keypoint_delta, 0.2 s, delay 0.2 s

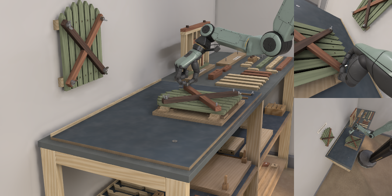R 174 502 1821, 0 100 0, -95 0 -32, 1, tips 22 41 128, 24 70 130, 8 53 81, -14 51 71. Base. Camera 580, -1 29 96, 100 2 0

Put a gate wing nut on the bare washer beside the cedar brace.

R502501500496500490503500511t501502499i500498499m500500500r500500500 B500500500
